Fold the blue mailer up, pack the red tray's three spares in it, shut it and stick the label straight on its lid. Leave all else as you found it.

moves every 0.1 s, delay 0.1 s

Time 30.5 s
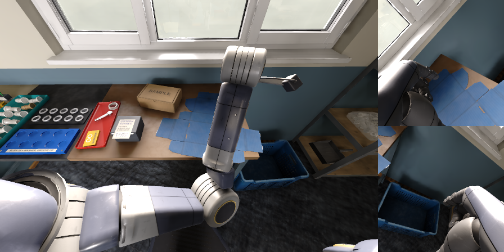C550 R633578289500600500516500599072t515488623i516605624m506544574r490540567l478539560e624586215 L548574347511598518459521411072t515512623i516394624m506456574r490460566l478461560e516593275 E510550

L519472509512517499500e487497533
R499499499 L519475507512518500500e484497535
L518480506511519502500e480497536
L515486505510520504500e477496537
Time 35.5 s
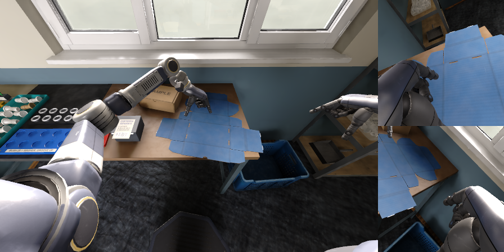C550 R615589334485599504450489586072t515488623i516605624m506544574r490540567l478539560e626584252 L513614366504598480402500482072t515512623i516394624m506456574r490460566l478461560e431577321 E510550

R454525557507479503500e484499549
R452526553507481503500e480500546
R452526547507483502500e478499543
R454525540506486501500e477499538
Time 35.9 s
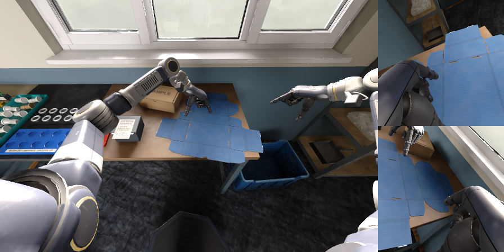C550 R595600359478597507427479565072t515488623i516605624m506544574r490540567l478539560e618583272 L513614366504598480402500482072t515512623i516394624m506456574r490460566l478461560e431577320 E510550

R457523534506488500500e477499533
R463521527506490499500e479500527
R469517520505493499500e482500523
R476513514503495500500e485499517
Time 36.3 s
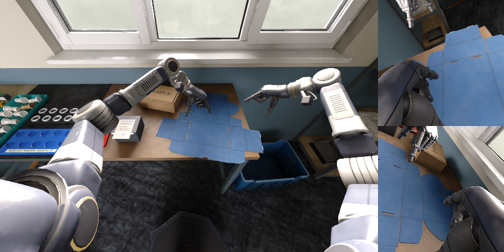C550 R578610373477597510416475549072t515488623i516605624m506544574r490540567l478539560e609583283 L513614366504598479402500482072t515512623i516394624m506456574r490460566l478461560e431577320 E510550

R484508509502497500500e489498512
R492504504
R497500500501499500500
hold
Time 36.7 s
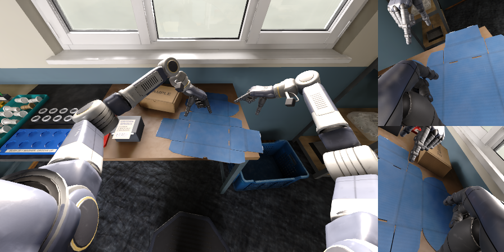C550 R572614377477597512414474545072t515488623i516605624m506544574r490540567l478539560e606583286 L513614366504598480402500482072t515512623i516394624m506456574r490460566l478461560e431578320 E510550

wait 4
R499499498
hold
hold
R499500498t500502501i500498501 L499502499t500498501i500502501
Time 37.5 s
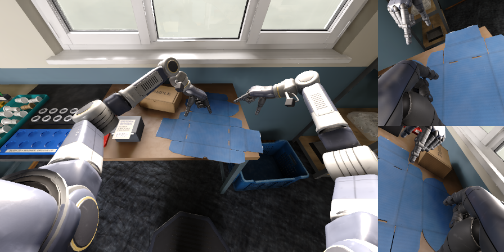C550 R572614376477597512414474544072t515488623i516605624m506544574r490540567l478539560e606583286 L513614366504598479402500482072t515512623i516394624m506456574r490460566l478461560e431578320 E510550

R499502498t500510501i499490501 L499504499t500490501i500510501
R500505499t500512501i499489501 L500508499t500488501i500511501
R499507499t500513501i500488500 L500511499t500487501i500512500
R499507499i500487490 L500513499i499513490
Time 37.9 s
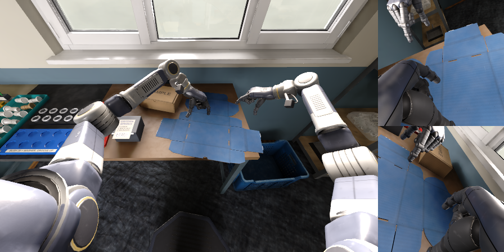C550 R572616376477597512414474544055t515499625i515593625m506544574r490540567l478539560e606584286 L513618366504598479402500482055t515501625i516406625m506456574r490460566l478461560e431580320 E510550

R499507499i500487485 L500513499i500513485
R499507499t500501497i500496492 L500513499t500499497i500505492
R499508499t500505494i500498494 L500513499t500495494i500502494
R499508499t500509487 L500513499t500491487
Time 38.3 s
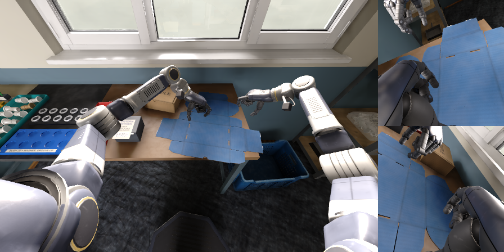C550 R572620377477597512414474544041t516507622i515582613m506544574r490540567l478539560e605585286 L513625366504598479402500482041t516493622i515419613m506456574r490460566l478461560e432583319 E510550

R499507499t499504493 L500513500t500496493
R499507499t499503492 L499513499t499497492
R499507499t500502498i501498499 L499513499t499498498i500502499
R499507499t501505500i501495498m500500498r500500498l501500498 L500513499t500495500i501505498m500500498r500499498l501500498
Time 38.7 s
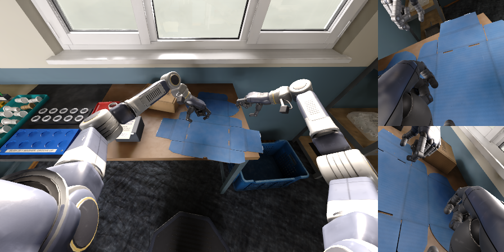C550 R571623377477597512414474544035t515512613i515580611m506544574r490540567l478539560e604587286 L513630366504598479402500482035t515488613i515420611m506456574r490460566l478461560e433586318 E510550

R499508499t500502497i500500499m501500500r500500499l501500500 L500513499t500498497i500500499m500501500r500499500l501500500e503502501
R499508499t500503499i500498500m500500499r500500499l500500499 L500513499t500497499i500502500m500500499r500500499l500500499
R499507499t500499496i500503501m500500501r500500501l500500501 L500512500t500501496i499497501m500500501r500500501l500500501
R499507499i500502501 L500513499500501500500
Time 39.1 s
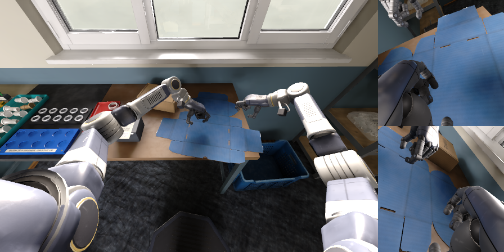C550 R571626377477597512414474544031t515515611i516578610m506544573r490540566l479539559e604588286 L513635366504598479402500482031t515485611i516422610m506456573r490460566l479461559e433587318 E510550

R499507499 L500513499
R499507499500501500500 L500513499i500499500
R499508499 L499512499
R499508498 L499511499
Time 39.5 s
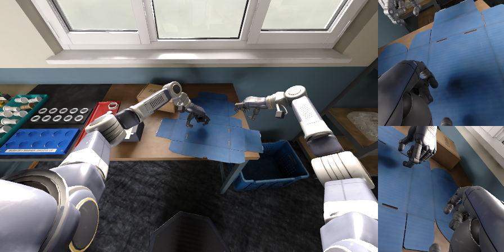C550 R571630377477597512415474545034t515513610i516580611m506544574r490540567l479539560e603590285 L513641366504598479402500483034t515487610i515420611m506456574r490460566l479461560e435590317 E510550

R499507499 L499511499
R499505499 L500509499
R499503499 L500509498
L500509498
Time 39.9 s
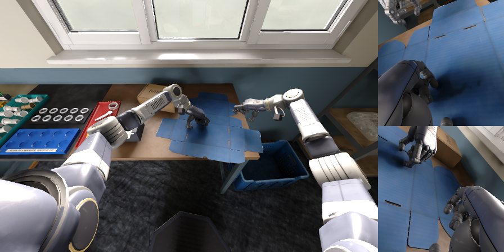C550 R571633377477597512415474545034t515513610i516580611m506544574r490540567l479539560e602591286 L513643367504598480402500482034t516487608i515419610m506456574r490460566l479461560e436591317 E510550

hold
Lt499500502
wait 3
R501500501 Lt498500503i499500502
hold
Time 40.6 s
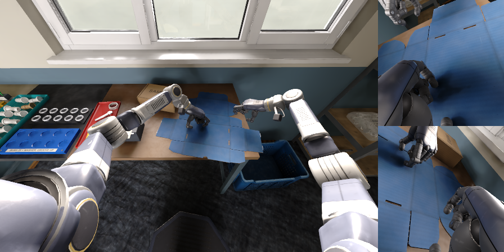C550 R571633377477597512415474545034t515513610i516580611m506544574r490540567l479539560e602591287 L513643367504598480402500482034t516487608i516420610m506456574r490460566l479461560e436591317 E510550

hold
Li499500501
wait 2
R499507501 L499511498i499499501
R499514501e497500503
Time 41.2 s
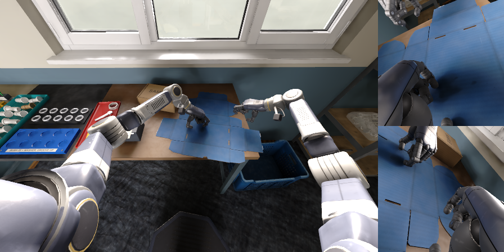C550 R571633378477597512415474545034t515513610i516580611m506544574r490540567l479539560e601591287 L514643367504598480402500482034t516487609i515420611m506456574r490460566l479461560e436591318 E510550

R498520501500500499500 L499513498t498499503
R498521501 L499514498
R496517501 L499515498
R495509502
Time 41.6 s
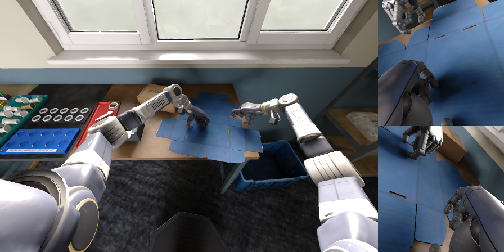C549 R570641378478597512414475545034t515513610i516580611m506544574r490540567l479539560e599593288 L514643368504598480402500482034t516487609i515420610m506456574r490460566l479461560e436591318 E510550

R493503502 Li499498501
R491502502
R493502502
R494501501 Lt497499503
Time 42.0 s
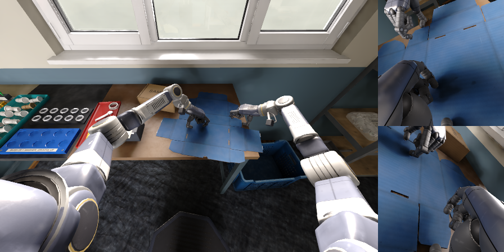C549 R568642379478597512414475545035t515512609i516580611m506544574r490540567l479539560e598593289 L513643368503598480402500482034t516487609i515420610m506456574r490460566l479461560e436591318 E510550

R495499501
R495497501t501502500 Lt497498503
R495493501
R494488501 Li499497501
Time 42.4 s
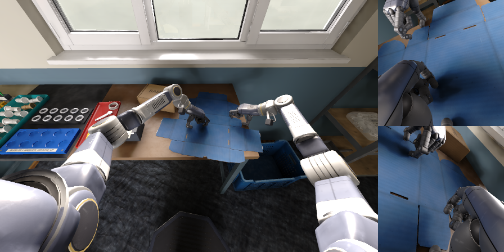C549 R568641379478597512414475545036t514511611i516580611m506544574r490540567l479539560e599593289 L513643368503598480402500482034t516487609i515420610m506456574r490460566l479461560e436591318 E510550

R492484502t502504499
R489482503t502504498
R486483503t502505498
R483485503 L499515498
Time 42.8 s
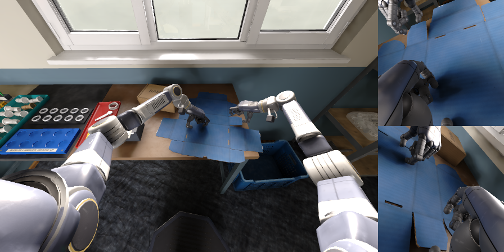C549 R566635380478597512414475545036t515511610i516580611m506544574r490540567l479539560e600591289 L513643368503598480402499482034t516487609i515420610m506456574r490460566l479461560e436591318 E510550

R480488503t503505498 Lt498497503
R478491504 Li499496501
R475496504501500503500e497501503
R474501505502500504500t503501501 Lt498497504
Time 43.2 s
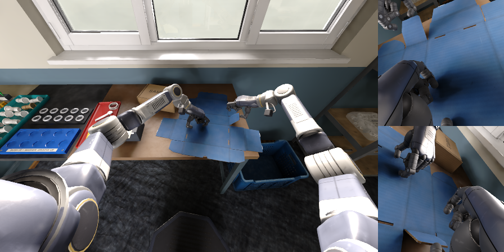C549 R560628381478597513414475545031t516516607i516580611m506544574r490540567l479539560e599589291 L513643368503598480402500482034t516487609i515420610m506456574r490460566l479461560e436591319 E510550

R475509505502500505500
R477515505502500506500t501498503
R479516505503500507500t500496503
R480509505504500507500t499497502
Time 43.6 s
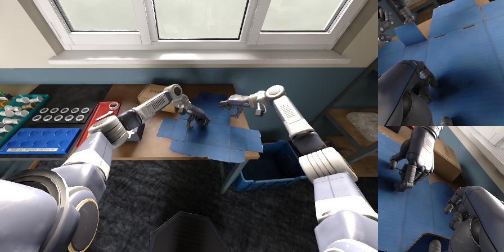C549 R550630382471595515416467544031t518516609i516580611m506544574r490540567l479539560e596594290 L514643368503598480402500482034t516486609i515419610m506456574r490460566l479461560e437591318 E510550

R482511504504500507500t498498501 Lt498499503i499498501
R484514503504500507500
R488516502503500506500t498499500
R491514502503500505500t498499500 L500515498i499499502
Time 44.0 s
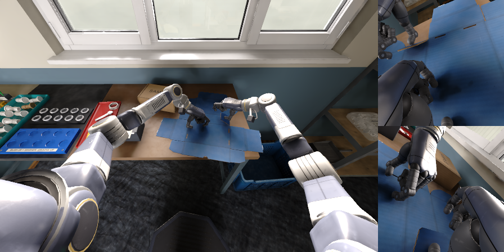C549 R542635384462590521420457542034t516513610i516580611m506544574r490540567l479539560e591599290 L514643368503598480402500482034t516486609i515419610m506456574r490460566l479461560e436591318 E510550

R496509501
R500502500500500500500
R506494499498500497500
R511485499497500495500
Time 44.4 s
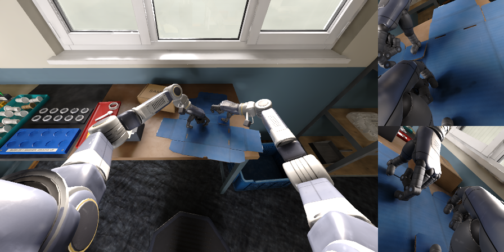C549 R541637384460589522421454541034t514513610i516580611m506544574r490540567l479539560e591600290 L514643368504598480402500482034t516487609i515420610m506456574r490460566l479461560e437591318 E510550

R518482497496500493500t501500500e516483502
R524483495495500492500
R526485492496500493500
R524487490497500495500 Lt497497503
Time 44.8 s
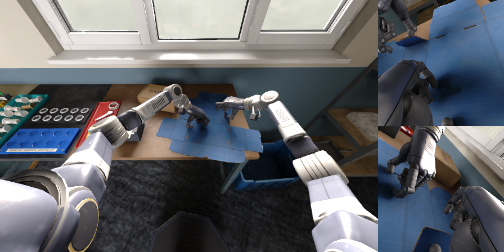C549 R550630382470594516417465544034t515513610i516580611m506544574r490540567l479539560e597593289 L514643368504598480402500482034t516487609i515420610m506456574r490460566l479461560e436591318 E510550

R518491491498500497500
R512493493499500498500
hold
hold
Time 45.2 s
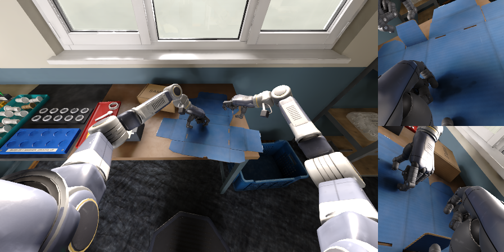C549 R557626378474595514416470544034t515513610i516580611m506544574r490540567l479539560e601592287 L514643368504598480402500482034t516487609i515420610m506456574r490460566l479461560e436591318 E510550

R500501501
Li499497501
hold
Lt497496502
R500501501
hold
R500501501
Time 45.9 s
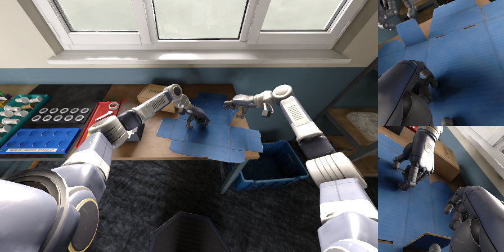C549 R557626379474595514416470544034t515513610i516580611m506544574r490540567l479539560e601592287 L514643368504598480402500482034t516487609i515419610m506456574r490460566l479461560e436591318 E510550

hold
Lt498497503i499498502
hold
R497502496499502499500
R492502487497507498500 L500516498i499498502
R487503476496514496500e519510473 L500517498t498496502
R482503467495519495500 L499518498i499498502
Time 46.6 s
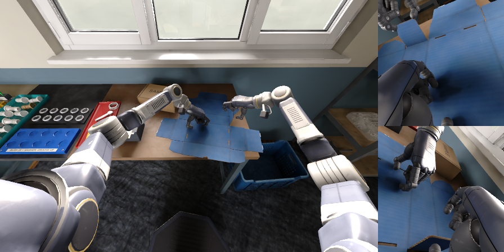C549 R554627373479597514420475554034t515513610i516580611m506544574r490540567l479539560e606595281 L514643368504598480402500482034t517487609i515420610m506456574r490460566l479461560e437591318 E510550

R478504461494521495500e517511470 L499519498
R475505457493523495500e507517474 L499520498
R473506454493525495500e500519479
R472507453496527496500
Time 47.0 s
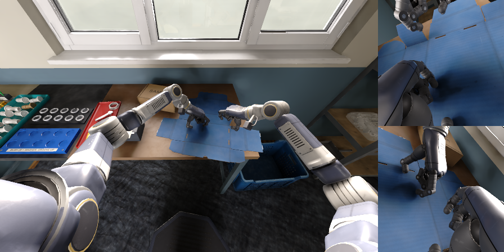C549 R546629357490599511438485577034t515513610i516580611m506544574r490540567l479539560e610602270 L514643368504598480402501482034t517487608i515419610m506456574r490460566l479461560e437591318 E510550

R472509453499529497500
R474511454503530499500
R474513455506529501500
R479516464506524502500e469533475
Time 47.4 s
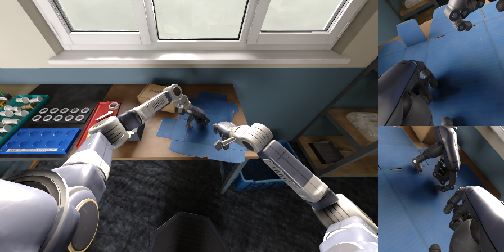C549 R533633333498599516480483597034t515513610i516580611m506544574r490540567l479539560e600617259 L514643369504598480402501482034t517487608i515419610m506456574r490460566l479461560e437591319 E510550

R487522479504516501500 L500520498t498495503
R494524492502508500500
R499520499500503500500
R501512504 Li499499503
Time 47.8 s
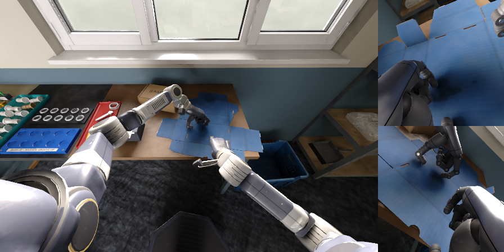C549 R529641328499598521496479598034t515513610i516580611m506544574r490540567l479539560e595623252 L514644369505598480402501482034t517487608i515419610m506456574r490460566l479461560e437591319 E510550

R502505508
R502502510
R502501510
R503500508
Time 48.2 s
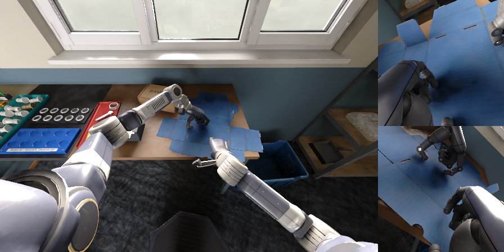C549 R529643330499598521496479598036t516511610i516580611m506544574r490540567l479539560e594623253 L514644369505598481402501482034t517487608i515420610m506456574r490460566l479461560e437591319 E510550

Rt499503499
R503499506t499504499
R502497506501500500500
R502492506501499500500t499505498
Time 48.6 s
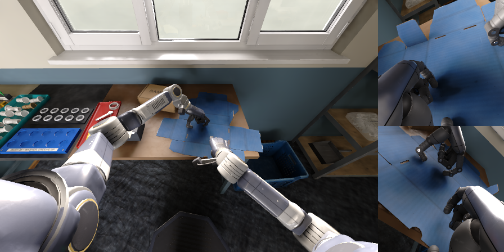C549 R529642331499598520495480598037t516510611i516580611m506544574r490540567l479539560e594623254 L514644369505598481402501482034t517487608i515419610m506456574r490460566l479461560e437591319 E510550

R502487507502498500500t499506498
R502485508502498500500t499507497
R502484510502498500500
R502483513502498500500t500507497
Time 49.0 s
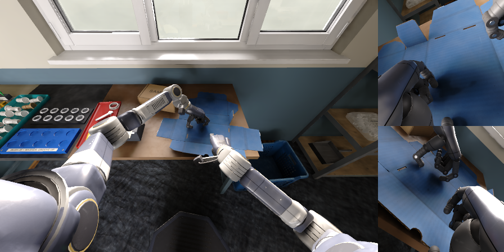C549 R530637332498598522493478597036t515511611i516580611m506544574r490540567l479539560e595622257 L514643369505598481402501482034t517487608i515419610m506456574r490460566l479461560e437592319 E510550

R502484514t501507496e504492515 Lt497495503
R502486516502500500500t501507496e504492516
R503488518t501506497
R504492521502500501500
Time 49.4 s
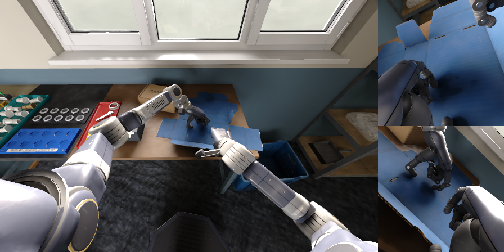C549 R530629336498597524491476597032t515515608i516580611m506544574r490540567l479539560e596618263 L514643369505598481402501481034t517487608i515419610m506456574r490460566l479461560e437592319 E510550

R504495525502501501500 Li499500503
R505500527503501500500t501502500
R505505527503501500500t501501501
R505508526503502500500t500500502 Lt496496502
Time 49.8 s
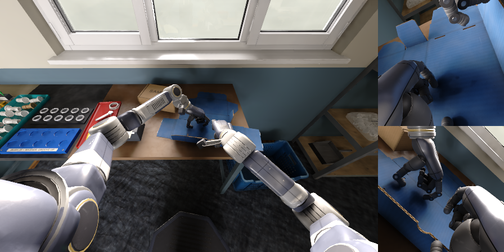C549 R532628346498596528492472596031t517516607i516580611m506544574r490540567l479539560e596616267 L514643369505598481402502482034t517487608i515419611m506456574r490460566l479461560e437591319 E510550

R505511525503502500500t499500502e500497505 Li499500502
R505513524503501500500
R505516523503501500500t498500501
R505518519503501500500
